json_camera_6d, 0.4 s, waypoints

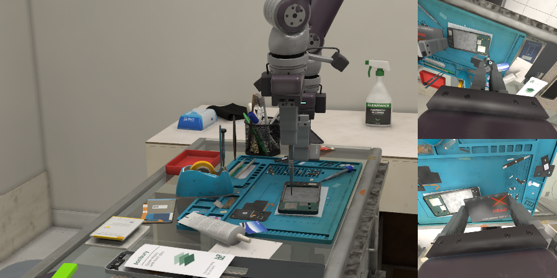R 194 18 1444, 2 96 29, 17 -29 94, 90. L 143 -6 1237, 6 92 39, -19 40 -90, 14. Base. Camera 486, -3 -96 -26
{"right": {"position": [0.194, 0.018, 1.444], "rotation": [-0.985, -0.027, 0.173, 0.173, -0.288, 0.942], "gripper": 0.090}, "left": {"position": [0.143, -0.006, 1.237], "rotation": [0.979, 0.018, -0.201, -0.192, 0.397, -0.897], "gripper": 0.014}, "base": [0.000, 0.000, 0.000]}

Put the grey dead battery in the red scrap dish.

{"right": {"position": [0.211, -0.017, 1.514], "rotation": [-0.984, -0.018, 0.175, 0.173, -0.267, 0.948], "gripper": 0.081}, "left": {"position": [0.142, -0.012, 1.239], "rotation": [0.979, 0.018, -0.201, -0.193, 0.372, -0.908], "gripper": 0.000}, "base": [0.000, 0.000, 0.000]}
